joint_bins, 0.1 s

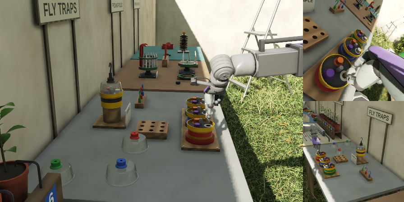R joints -6 85 110 -37 -89 98, 651 -46 118, 0 0 -100, 0 -100 0, 0, tips 15 33 121, 15 65 123, 7 32 71, -8 28 64, -17 31 57. Torso joints 672. Base. Camera 822 1070 521, 4 -95 -30, -100 -4 0

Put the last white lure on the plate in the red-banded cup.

129 128 124 132 132 129 0 128 128 128 128 128 128 128 128 128 128 128 128 128 128 128 128 128 128 128
